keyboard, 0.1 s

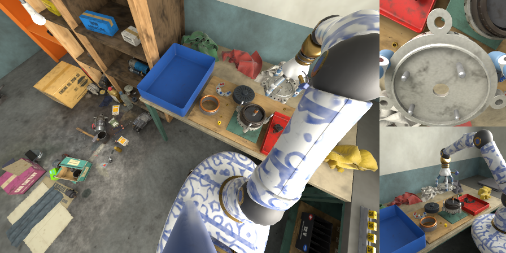R 402 526 423, -1 100 -1, -86 0 52, 119, tips 0 -69 148, 56 32 147, -58 34 147. Base. Camera 711, 0 92 40, 100 0 0

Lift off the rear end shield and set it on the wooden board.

> d11 f15 w9 q5 x15
